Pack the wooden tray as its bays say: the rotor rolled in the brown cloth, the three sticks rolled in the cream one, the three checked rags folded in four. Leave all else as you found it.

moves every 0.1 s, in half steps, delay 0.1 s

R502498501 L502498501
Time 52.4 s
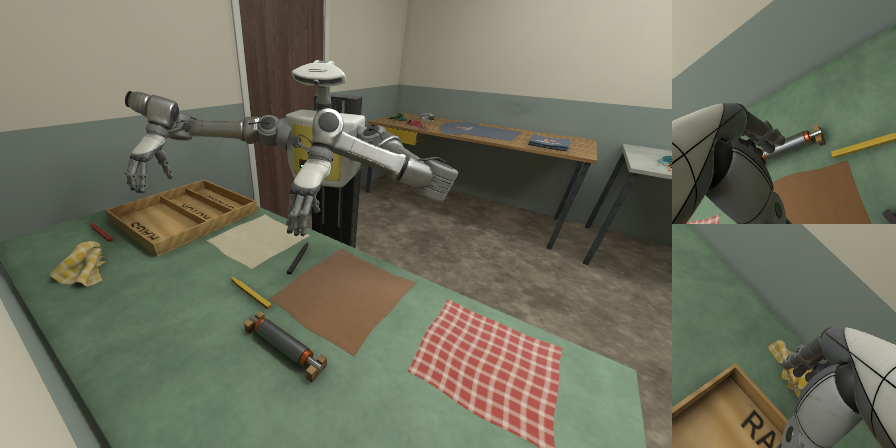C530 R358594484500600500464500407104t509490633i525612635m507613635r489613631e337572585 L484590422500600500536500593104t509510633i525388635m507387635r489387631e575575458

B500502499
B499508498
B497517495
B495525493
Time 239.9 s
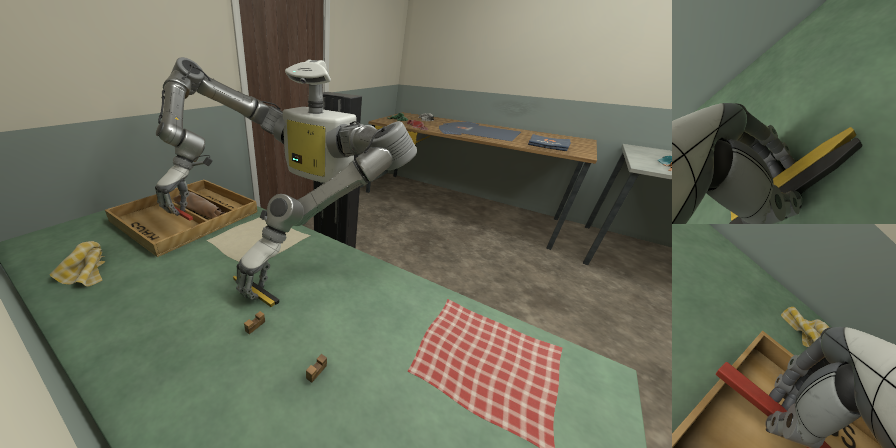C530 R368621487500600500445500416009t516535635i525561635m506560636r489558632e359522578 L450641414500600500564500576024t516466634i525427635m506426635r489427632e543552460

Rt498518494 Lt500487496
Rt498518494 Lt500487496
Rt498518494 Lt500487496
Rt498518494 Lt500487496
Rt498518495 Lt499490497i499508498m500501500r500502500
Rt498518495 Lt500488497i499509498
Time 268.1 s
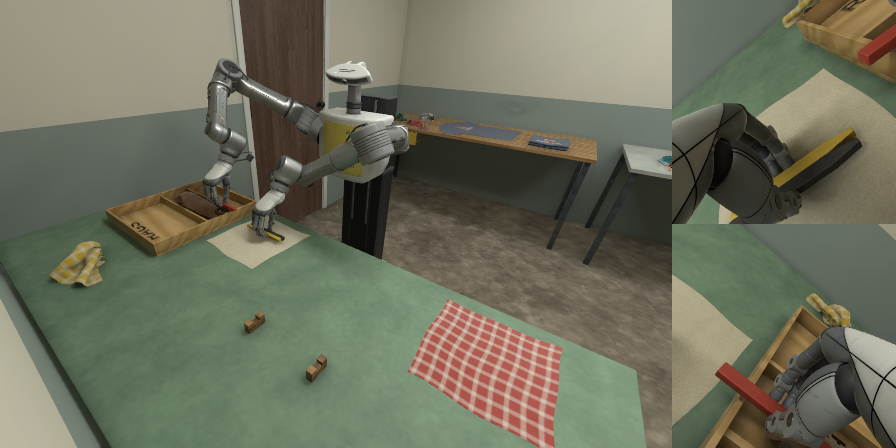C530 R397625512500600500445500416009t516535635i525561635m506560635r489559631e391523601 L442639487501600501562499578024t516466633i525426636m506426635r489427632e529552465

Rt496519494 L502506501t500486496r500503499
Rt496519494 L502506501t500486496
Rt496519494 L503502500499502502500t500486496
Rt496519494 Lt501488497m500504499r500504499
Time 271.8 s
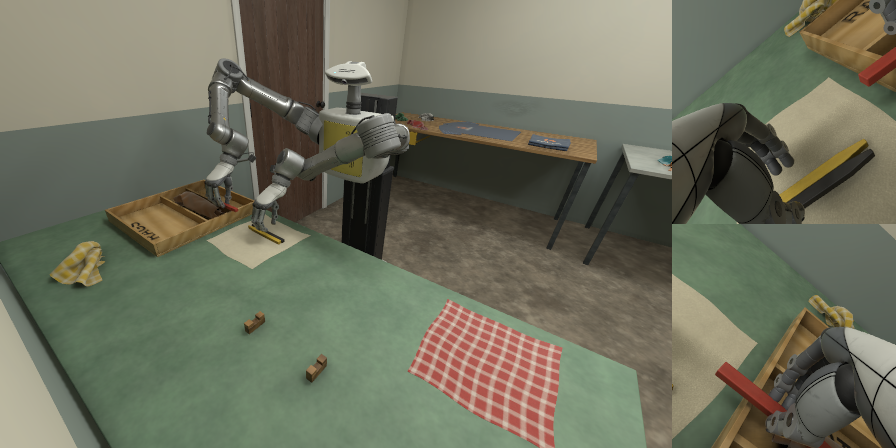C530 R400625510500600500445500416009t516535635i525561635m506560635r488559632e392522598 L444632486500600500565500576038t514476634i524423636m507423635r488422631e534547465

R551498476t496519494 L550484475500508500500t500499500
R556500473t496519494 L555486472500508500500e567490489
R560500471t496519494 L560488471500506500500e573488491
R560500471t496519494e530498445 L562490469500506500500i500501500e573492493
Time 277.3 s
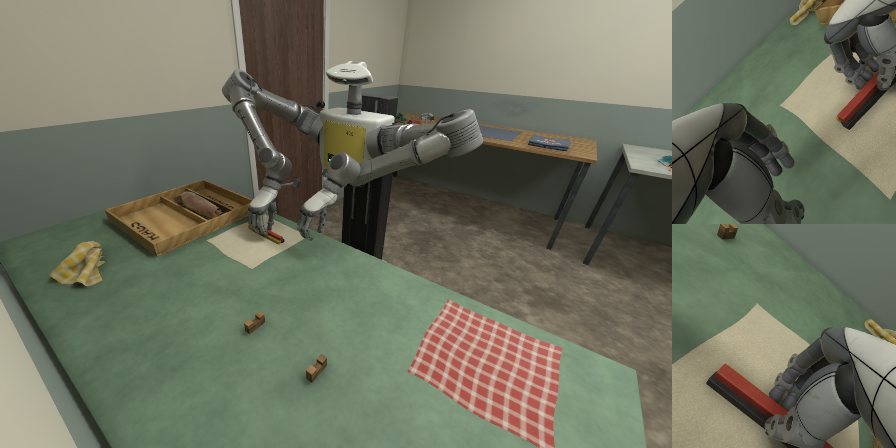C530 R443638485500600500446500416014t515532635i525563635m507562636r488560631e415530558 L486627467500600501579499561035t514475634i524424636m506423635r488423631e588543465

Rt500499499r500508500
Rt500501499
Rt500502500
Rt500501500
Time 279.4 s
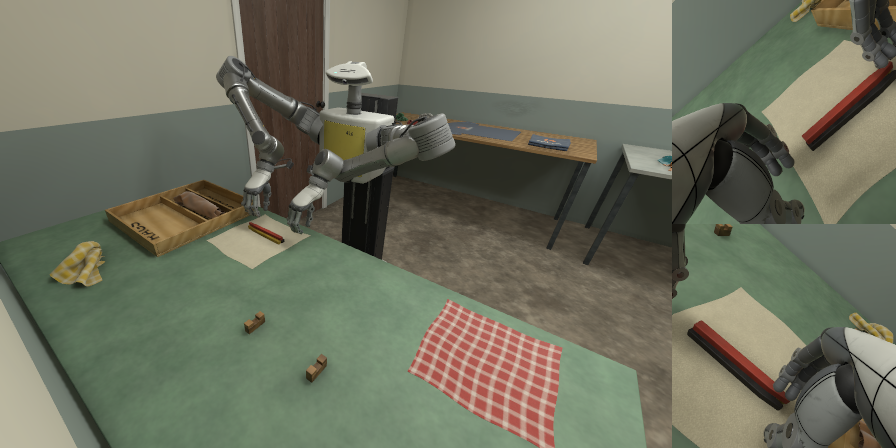C530 R435629507501600501451501413034t514525634i525576635m507576636r488577632e405520576 L475630481501600502571498571035t514475634i524424636m506423635r488423631e568546461

R496534545 L474526533e444516497
R497534533 L482524524e458516498
R498528519 L490522513
R501522508 L498518506
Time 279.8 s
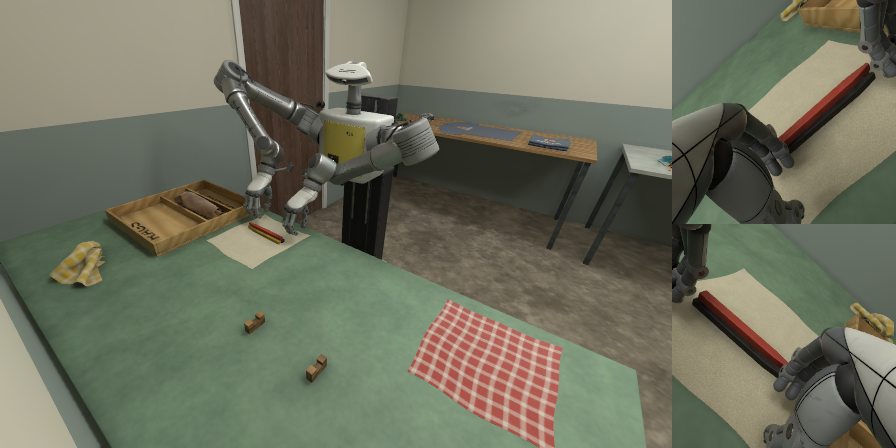C530 R434636515501600501451501413035t514525634i525576635m507577636r488578632e401523578 L470636487502600501571498571035t514475634i524424636m506423635r488423631e558549460

R503518502 L500518503
R502514501 L502516501
R502512501 L502512501
R500506503 L500506503
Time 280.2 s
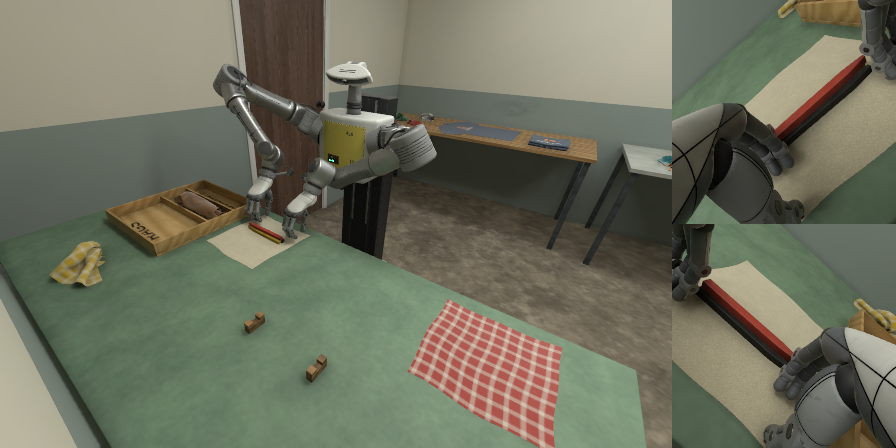C530 R434640515500600502451502413035t514525634i525576635m507577636r488578632e400526577 L470640487501600501571498571035t514475634i524424636m506423635r488423631e556553459

hold
hold
L502498501
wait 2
R500502500 L500500500
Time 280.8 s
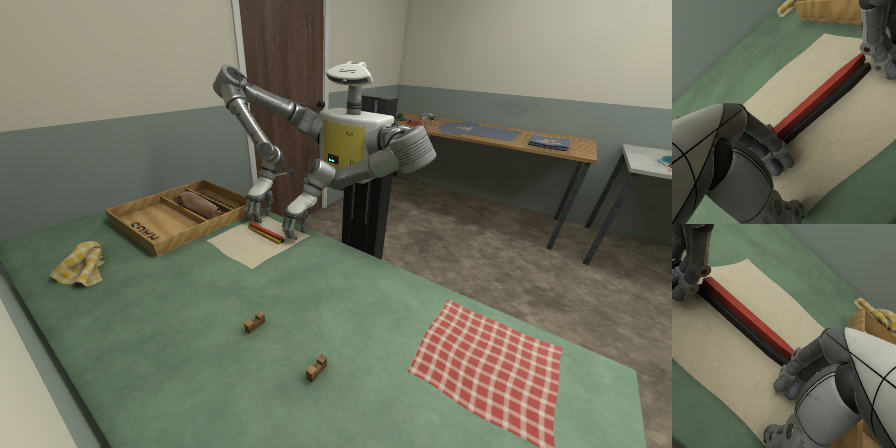C530 R434640515500600502451502413035t514525634i525576635m507577636r488578632e400527576 L470640487501600501571498571035t514475634i524424636m506423635r488423631e556554459

R500504500 L500502500
R502504501497500500500 L498504499499500502500
R500504503 L498504499
R500504503499500502500 L500504500499500502500
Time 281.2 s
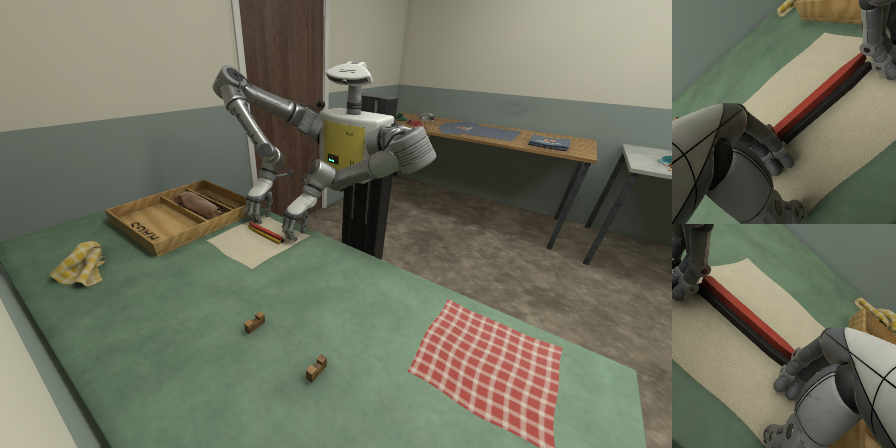C530 R434641515500600501451501413035t514525634i525576635m507576635r488578632e400528576 L470641486501600501571499571035t514475634i524424636m506423635r488423631e556555459

R500506503499500502500 L500504500
L500504500
Li501499500
R500506500 Li501498500
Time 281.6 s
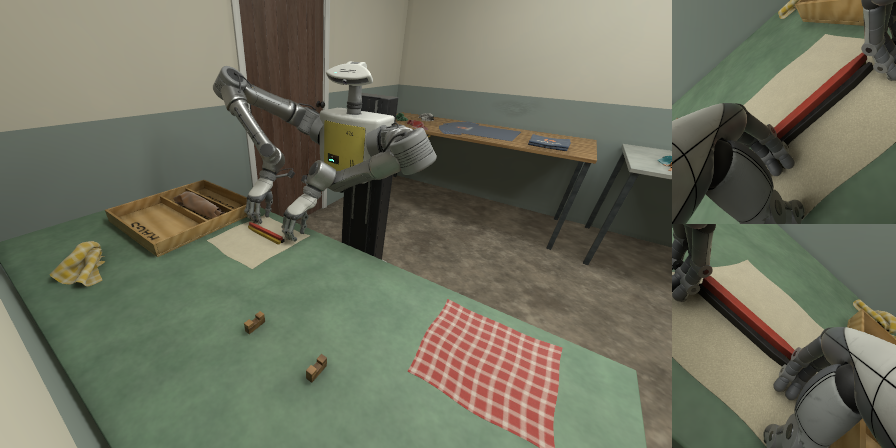C530 R434641515499600500451500413035t514525634i525576635m507576635r488578632e400528576 L469641486500600501571500571035t514475634i525425635m506424635r488423631e556555459

Lt500501500
Rt500502500i500499500m500499500r500498500 L499504502t500499500i500500501m500501500r500501500
Rt500504500i500498500r500495500 Lt500496499i500501500r500504500
R498506499t501512498i499495499m500497499r500494500 L498504499t501488498i499505499m500502500r500505500
Rt502522494i499489497m500494498 L498504499t502478494i499511497m500505498r500504500
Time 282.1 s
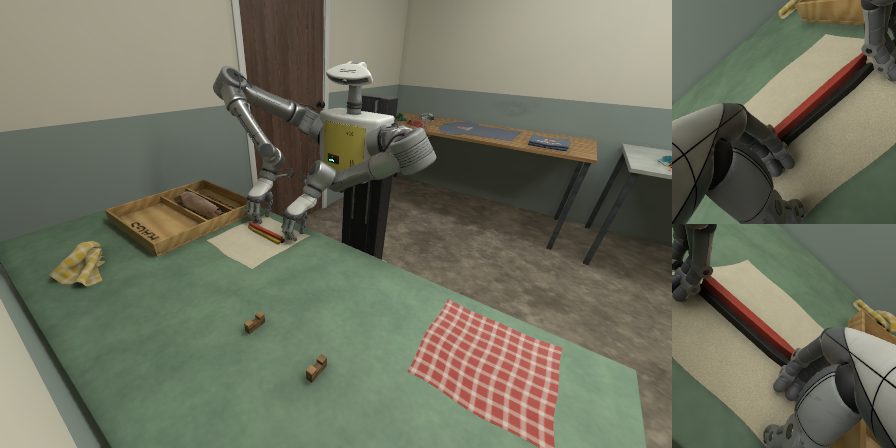C530 R434641515500600500451500413033t514525634i525575635m507575635r488574632e400528575 L469641486500600500571500571031t515472634i525426635m507425635r488426631e556556459

R498506499t503529490i499485496m500491497r500497500 L498504499t502474491i499515496m500508498r500503500
Rt502522492i499487496m500492498r500497500 Lt501480492i499513496m500508498r500503500
R500500500t500512496i499491498m500494499r500497500 L499500502t499493498i499506499m500504500r500504500
Rt499507498r500496500 L499498502t496519508i501492504m500496503r500500501
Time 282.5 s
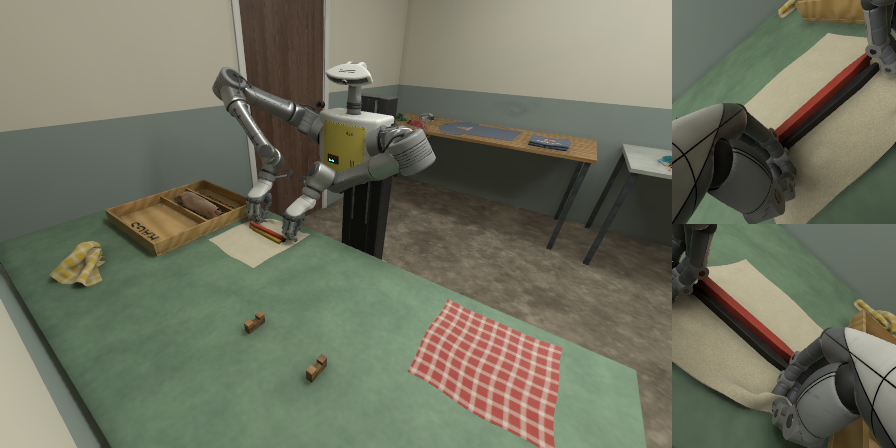C530 R433642514499600500451500413000t519550627i524564632m507567633r488569632e400529575 L469642485500600501571499571000t519449627i524438632m507433632r489430631e556556459

R500500500t499507498i499491498m500496500r500496500 L498498499t496518507i501494503m500498503r500501500
R498502499t499506498r500496500 Lt498509504i501495502m500498502r500503500
Rt499506499m500496500r500497500 L498502499t500502501r500502500
R498502499t499505499i500492498r500497500 Lt500501501i501497501r500502500
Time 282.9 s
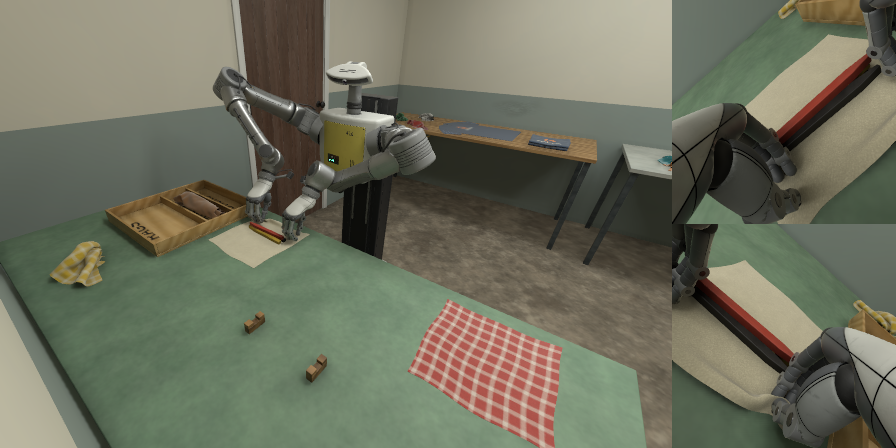C530 R433642513499600500451499413000t519550629i524563633m507564633r488564632e400529575 L468641485500600501571500571014t516464634i524435634m507432635r489433631e556556459

Rt500508497i499490497m499495499 L498502499t500494499i500501500m500501500r500503500
R498502499t500509497r500498500 L497504498t502483495i499507498m500504499
R498504499t500512495i499488496m500494498r500498500 Lt503473489i498513495m500508497r500503500
R498504499t501515493i499487495m500494497 L498502499t502476489i499513495m500507497r500502500
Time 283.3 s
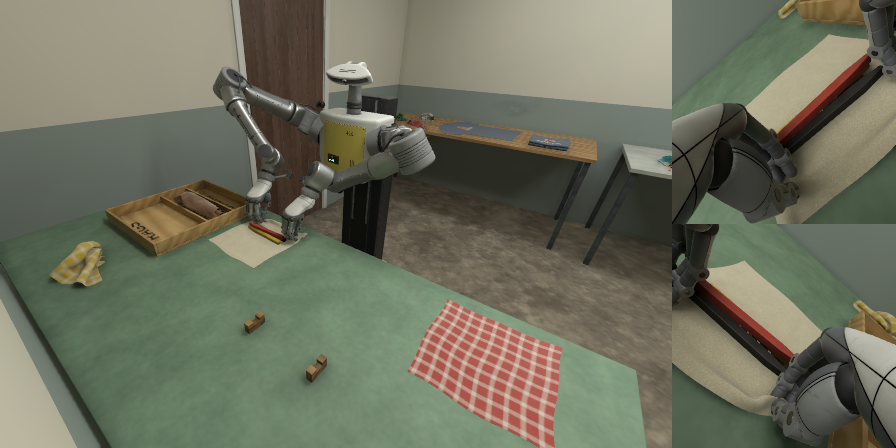C530 R433641513499600500451499413000t519549630i524563634m506563634r488562632e400529575 L468642485500600501571499571000t518453631i524439633m507435634r489436631e556556459

Rt501516493i499486495m500494498 Lt501484492i499510496r500502500
R498504499t501516493m500493498r500499500 L498500499t500486493m499503499
Rt501516493 Lt501485493i498511496m499504500r500502500
Rt501517492i497485494m500493497r500498500 Lt501485493i498512496
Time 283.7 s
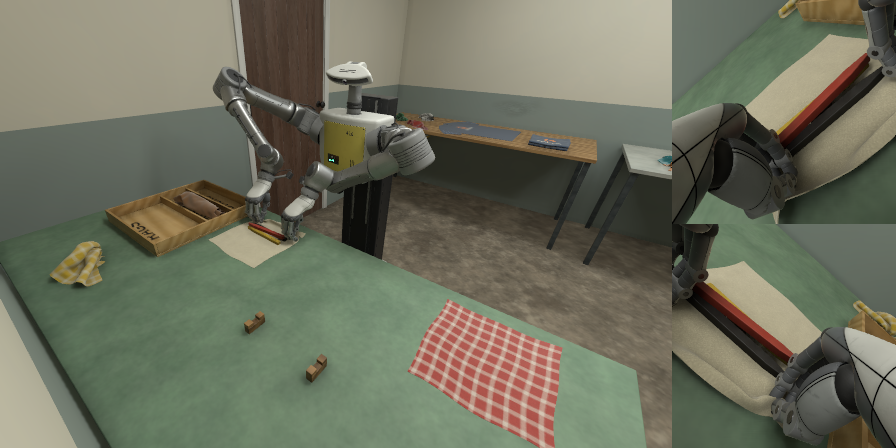C530 R432641512499600500451499413000t519549630i525562634m507561634r488560632e400529575 L467642484500600501571499571000t519448629i524439633m506440632r489438631e556556459

Rt501518492m499493497 Lt501485492m500503499
Rt501518492 Lt501484492i498514495m500504499r500502500
R499504502t501518492r500499500 Lt501484492
Rt501518491m500493497 Lt501484492
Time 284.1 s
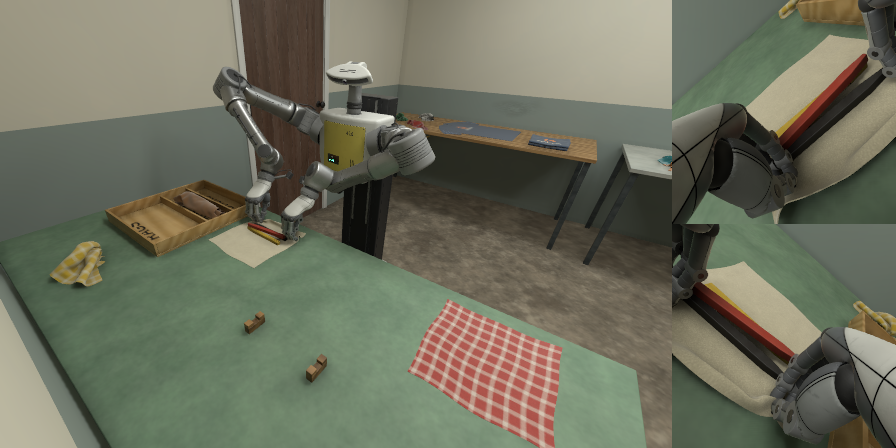C530 R433641512499600500451499413000t519550630i524562634m506560634r488558632e400529575 L467642484500600501571500571000t519448630i524439634m506441633r489440631e556556459

Rt501518491i498484494 Lt501483492r500501500
Rt501518491 Lt501483491i498514494m500504498
Rt501518491 Lt501482491r500501500
Rt501519491r500499500 Lt501483491
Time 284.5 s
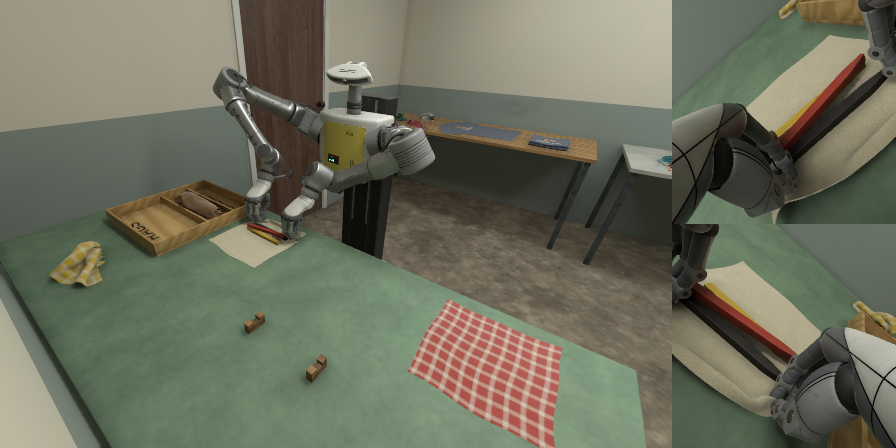C530 R432641512499600499451499413000t519550630i525562635m506560634r488558632e400529575 L467642484500600501571500571000t519448630i524439634m506442633r489442631e556556459

Rt501519491 Lt501483491
Rt501519491 Lt501483491i499515494
R499502502t501519491m500493497 L500500500t501483491
R499498502t501519491 L500496500t501483491
R500496500t501519491 L502492501t501483492
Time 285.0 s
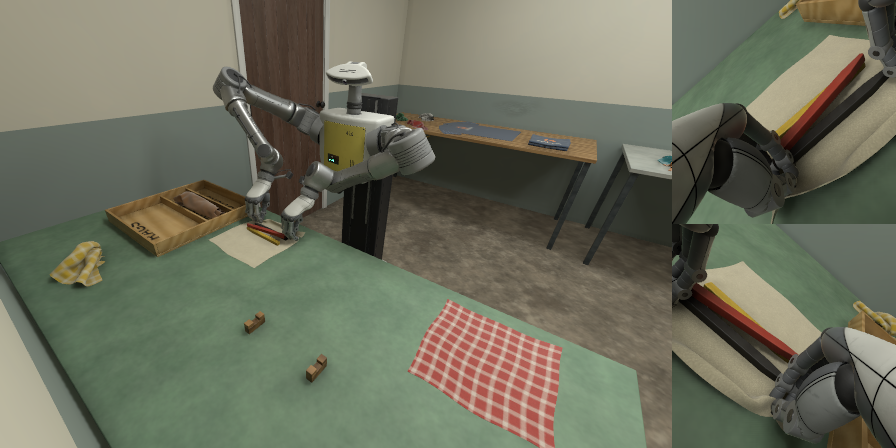C530 R432641512499600500451499413000t519550631i525562635m507560634r488557632e400529575 L467641484500600501571500571000t519448630i525440634m506443633r489442631e556556459

R502492501t501519491i497483494m499492497 L500490503t501483491
R500488503t501519490i497483493r500499500 L500488503t501483492r500501500
R500486503t502520490i498482493 L500486503t501483492
R500484500t502521490m500492496r500499500 L500484500t501483492e496484505
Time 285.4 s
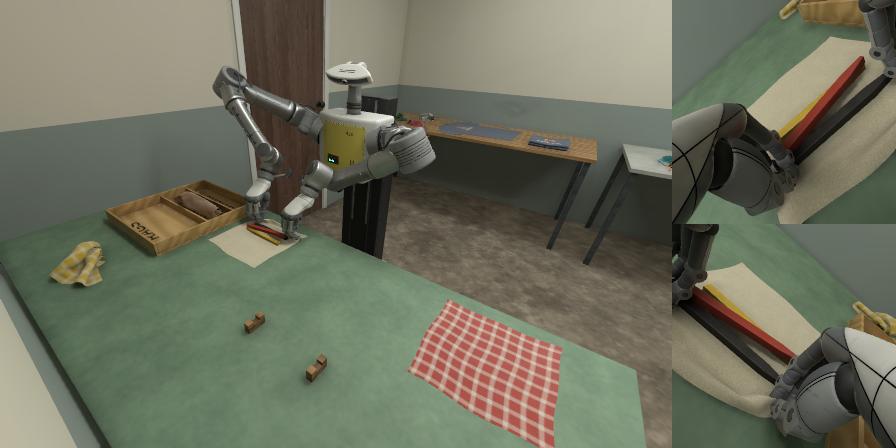C530 R432640512499600500451500413000t519549631i524562635m506559635r488557632e400528576 L467640484500600501571499571000t519447630i526439635m506445632r489442631e556554459

R498482499t502521490 L500482497t501483491i496516494m500502500r500501500
R495482496t502521490r500499500 L500480497t498509505i499501501m501496504r500503500
R495482496t502521490i495483493m499491496 L498482499t498508504i499504500m501499503r500501500
Rt502521490 L500488500i499506500m501501502
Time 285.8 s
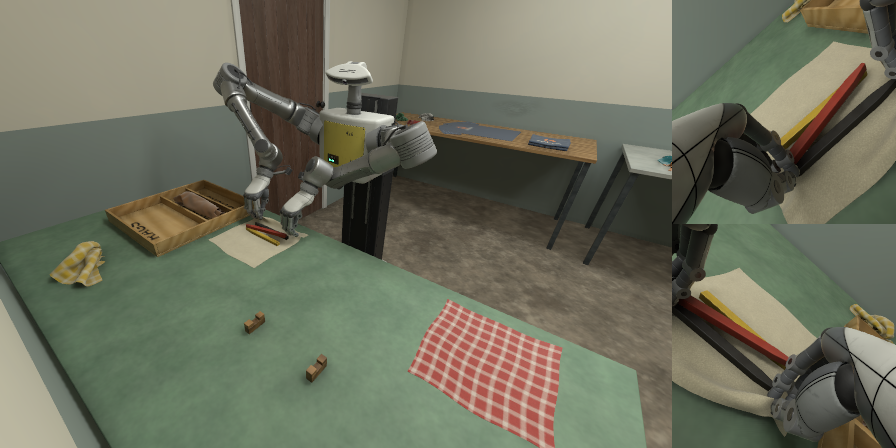C530 R432637511499600500451500413000t519550631i527561635m507560635r488556632e400525578 L467637483500600501571499571000t519448631i525439636m506444633r489444632e557551460

R499496502t502521490e504496498 Lt500499500i499504499m500501500
Rt502521489r500499500 Lt501485494i498510496m499503498
Rt502521489i496482492 Lt503473488i497515493m499506496
Rt502521489 Lt503471486i497517492m499508496
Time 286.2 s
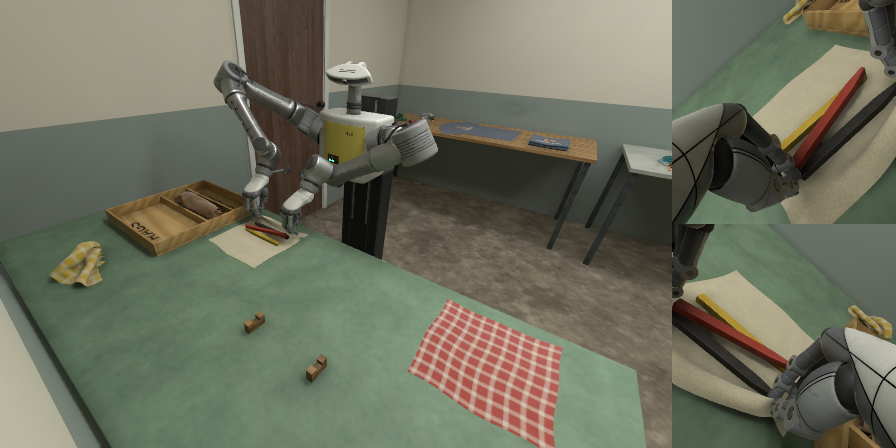C530 R431635511500600500451500413000t519550631i526561636m506559635r488555632e401524578 L467635483500600501571499571000t518452634i525442636m506444635r489444631e557550460

Rt502521489 Lt503473486m500507497
Rt502521489 Lt503475487
Rt502521489 Lt502478488
Rt502521489 Lt502479489
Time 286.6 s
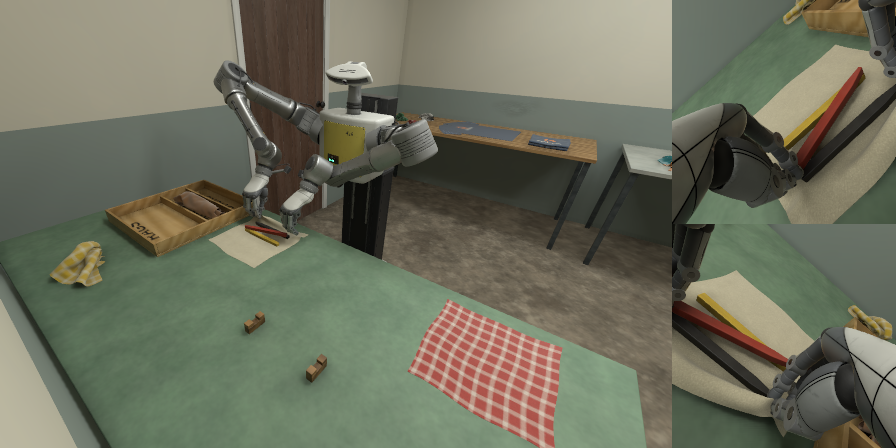C530 R431635511500600500451500413000t519550631i527561636m506559635r488554632e401524578 L467635483500600501571499571000t519445632i529442636m506449632r489444631e557550460

Rt502521489 Lt502480489i492516493
Rt502521489 Lt502480489
Rt502521489 Lt502478488i494518492
Rt502521489 Lt502478488i497521491
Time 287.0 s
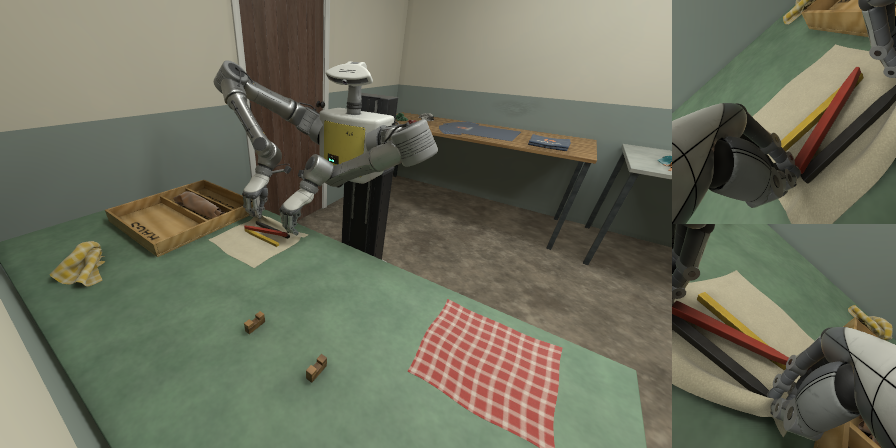C530 R431635511500600500451500413000t519550631i527561636m506559635r488554632e401524578 L467635483500600501571499571000t519446632i524439637m506449632r489444631e557550460

Rt502521489 L499498502t502478488
Rt502521489 Lt502478488
Rt502521489 Lt502478488
Rt502521489 L503498502t502480489i496520491m500502499
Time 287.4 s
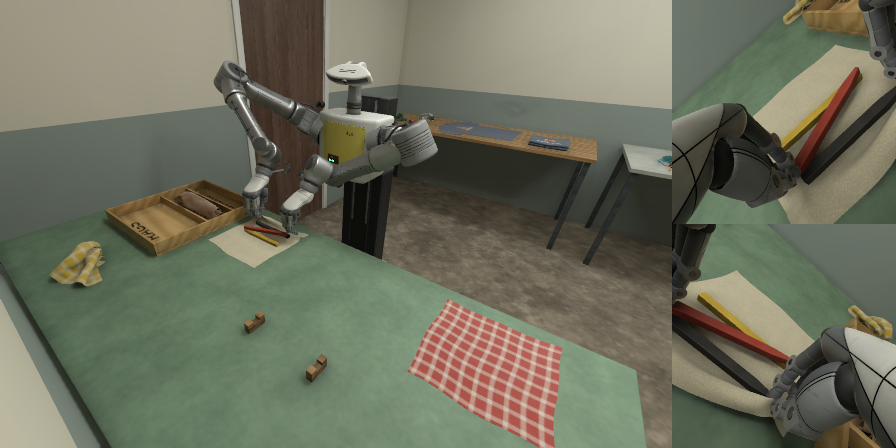C530 R431635511500600500451500413000t519550631i527561636m506559635r488554632e401524578 L467635483500600501571499571000t519445632i526439636m506449632r489444631e557550460

Rt502521489 L506498502497498500500t500491495i497513494m500498500r500498500
Rt502521489 L506498502t498505501i498506498m500494502r500497500
Rt502521489 L508498503500496500500t497515503i497498500m500491503r500494500
Rt502521489 L509500502500496500500t498512503i498501500m500493503r500497500
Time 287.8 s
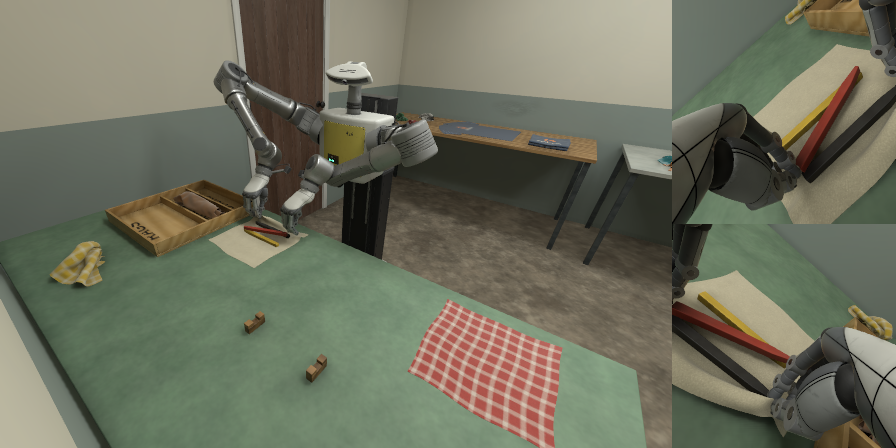C530 R431635511500600500451500413000t519550631i527561636m506559635r488554632e401524578 L468635483500600500570500571000t519448632i527440636m506447632r489442631e557550460

Rt502521489 L509500502t498512502i499497499m500491502r500496500
Rt502521489 L506498502500498500500t499504501i499499500m500497501r500499500
Rt502521489 L506498502500496500500t499505500i500495500m500495500r500496500
Rt502521489 L508498503499496502500t500502500i500498500m500498500r500498500
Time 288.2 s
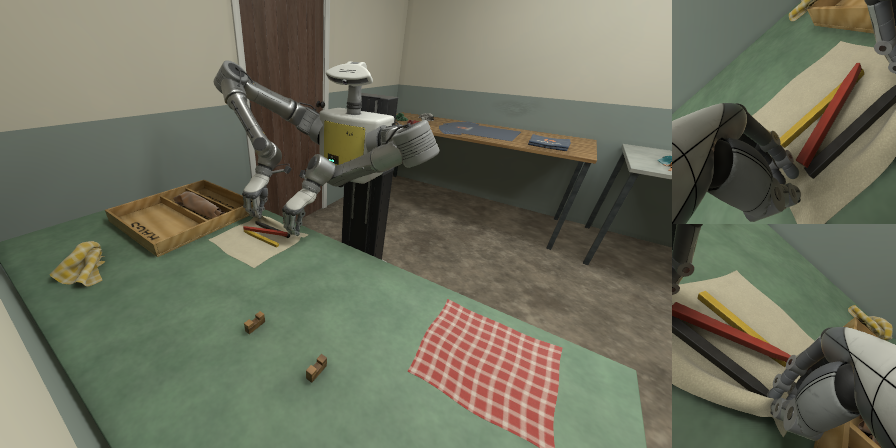C530 R431635511500600500451500413000t519550631i527561636m506559635r488554632e401524578 L469635483500600500568500573006t517461635i525438636m506438635r489438631e558550460

Rt502521489 L508498503t499505500i500495500m500495500r500495500
Rt502521489 L508498503500498500500t500502500i500499500m500499500r500499500
Rt502521489 L509498502500496500500t499504500i500496500m500496500r500496500
Rt502521489 L509498502t500501500i500499500m500498500r500498500
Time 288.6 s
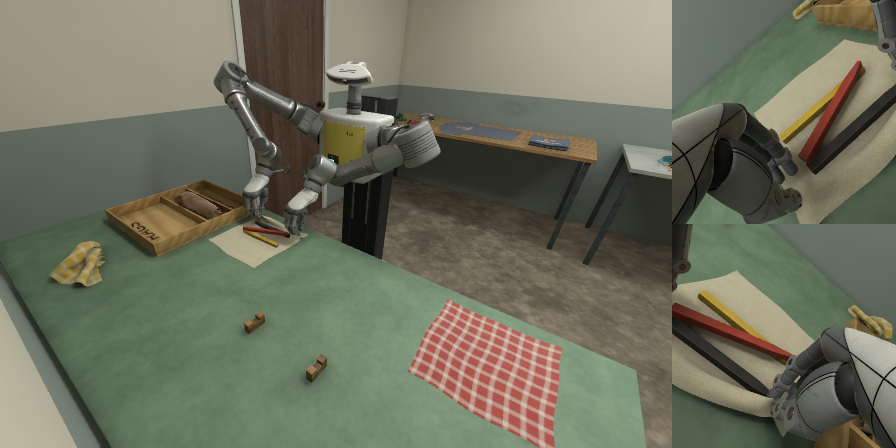C530 R431635511500600500451500413000t519550631i527561636m506559635r488554632e401524578 L471635484499600500567501574014t516465634i525434636m506434635r489434631e559551460

Rt502521489 L506498502500498500500t499504500i500495500m500495500r500495500
Rt502521489 L506498502500496500500t500502500i500498500m500499500r500498500
Rt502521489 L508498503t499505500i500496500m500496500r500496500
Rt502521489 L508498503497498500500t499507500i500494500m500494500r500494500
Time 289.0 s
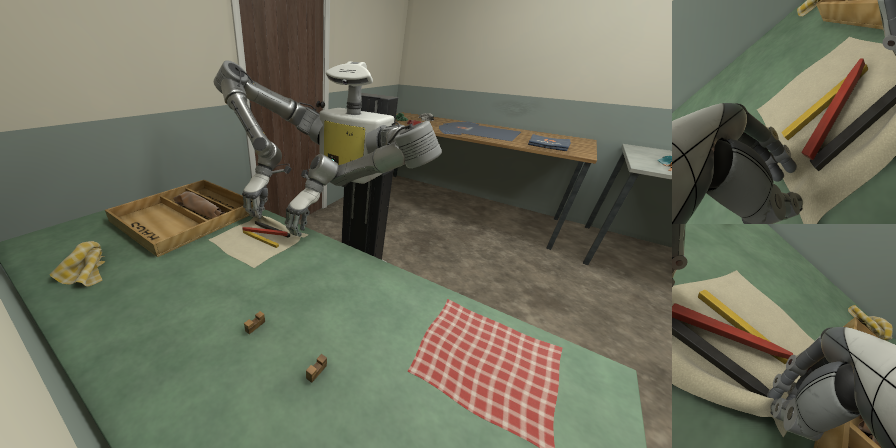C530 R431635511500600500451500413000t519550631i527561636m506559635r488554632e401524578 L472635484499600500565501576022t515468634i525430635m506431635r489430631e560551459

Rt502521489 Lt499509500i500491500m500491500r500491500
Rt502521489 Lt498510500i500490500m500490500r500490500
Rt502521489
Rt502521489
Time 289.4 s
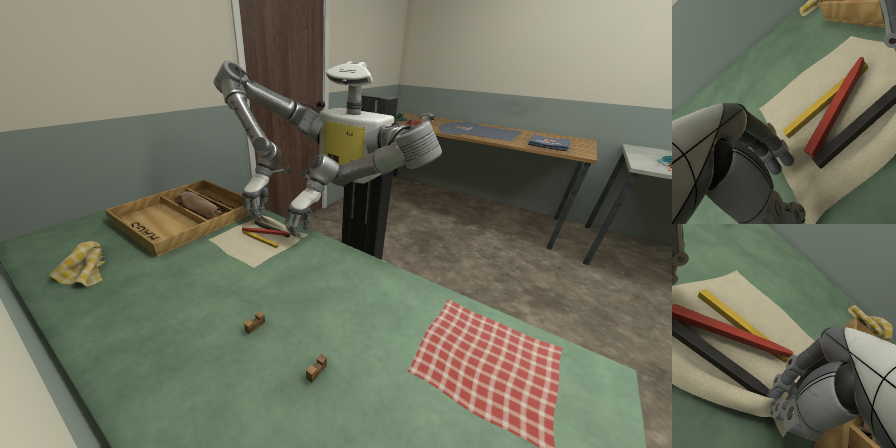C530 R431635511500600500451500413000t519550631i527561636m506559635r488554632e401524578 L473635484499600499564502577043t514479635i525420636m506420635r488419631e560551459

Rt502521489
Rt502521489
Rt502521489
Rt502521489
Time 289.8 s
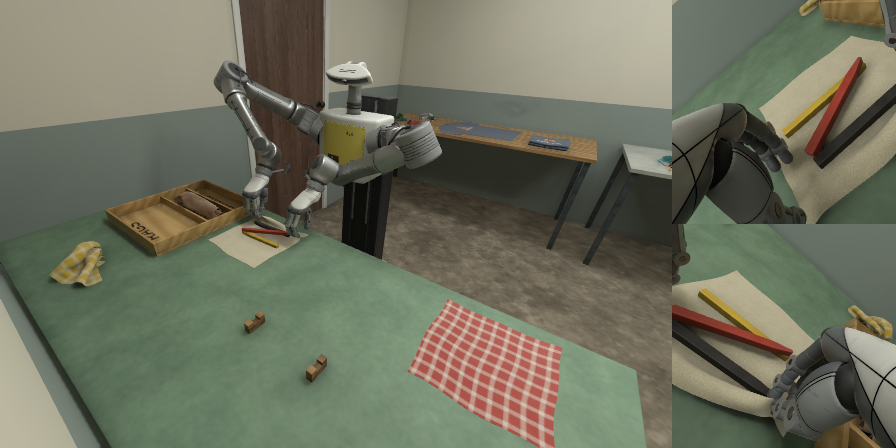C530 R431635511500600500451500413000t519550631i527561636m506559635r488554632e401524578 L473635484499600499564502577047t513481635i525418636m506418635r488417631e560551459

Rt502521489
Rt502521489 L500500503
Rt502521489 L500508503
Rt502521489 L500516503
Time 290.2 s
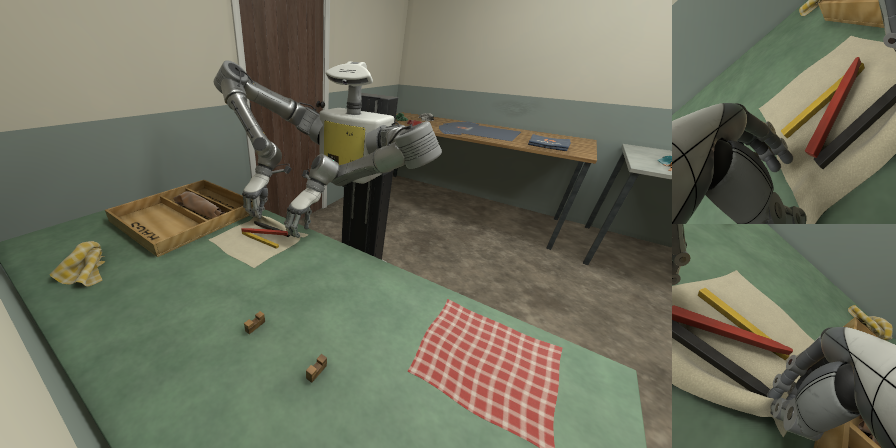C530 R431635511500600500451500413000t519550631i527561636m506559635r488554632e401524578 L473635484499600499564502576048t513481635i525418636m506418635r488417631e560551459

Rt502521489 L500518503
Rt502521489 L500516503
Rt502521489 L500514503e490506500
Rt502521489 L500512503e494504498
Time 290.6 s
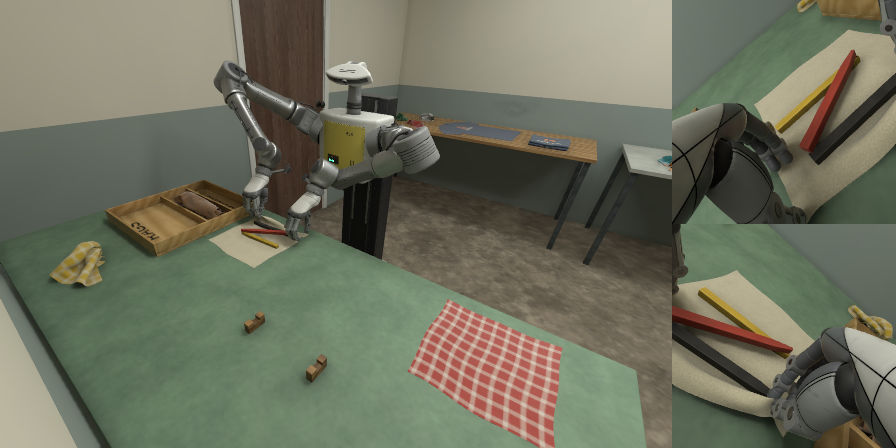C530 R431635511500600500451500413000t519550631i527561636m506559635r488554632e401524578 L473639484499600499564502577048t513481635i525418636m506418635r488417631e559554459

Rt502521489 L500508503
Rt502521489 L502508501
Rt502521489 L502508501
Rt502521489
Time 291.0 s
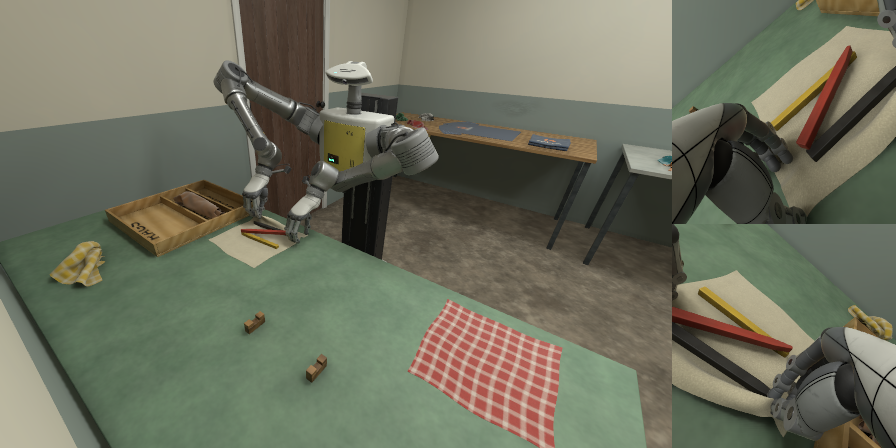C530 R431635511500600500451500413000t519550631i527561636m506559635r488554632e401524578 L473641484499600499564502576047t513481634i525418636m506418635r488417631e558555459

Rt502521489 L502506501
Rt502521489 Lt500500499
Rt502521489
Rt502521489 L502506501
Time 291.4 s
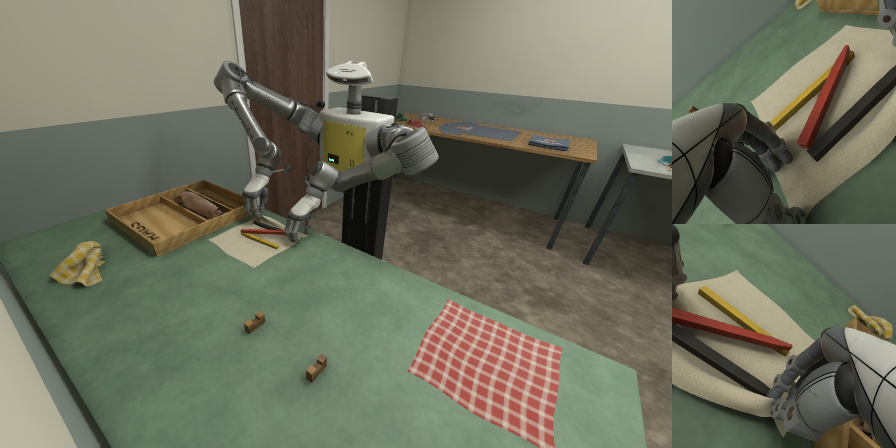C530 R431635511500600500451500413000t519550631i527561636m506559635r488554632e401524578 L473641484499600499564501576048t513481634i525418635m506418635r488417631e558555459

Rt502521489 Lt500499500
Rt502521489
Rt502521489 Li500499500
Rt502521489
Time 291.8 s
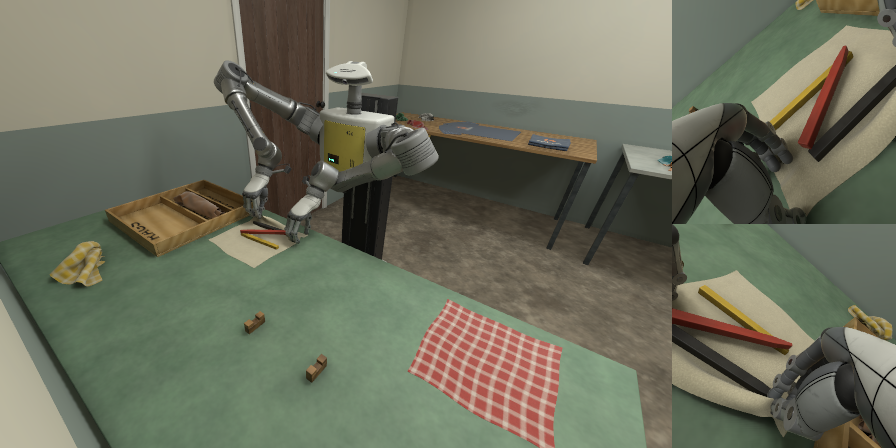C530 R431635511500600500451500413000t519550631i527561636m506559635r488554632e401524578 L473641484499600499564502576048t513482633i525418635m506418635r488417631e558556459

Rt502521489
Rt502521489 Lt500498501
Rt502521489
Rt502521489 Lm501500501
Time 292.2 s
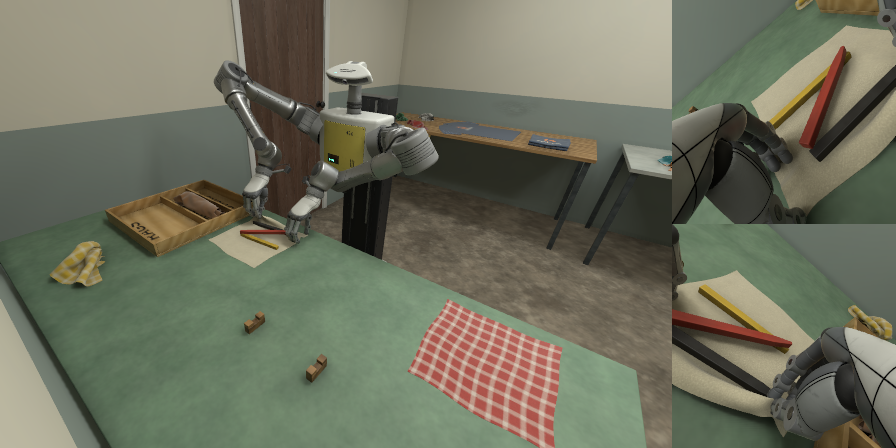C530 R431635511499600500451500413000t519550631i527561636m506559635r488554632e401524578 L473641484499600499565502576048t513481634i525418635m506418635r488417631e558555459

Rt502521489
Rt502521489
Rt502521489
Rt502521489 Lm500499500
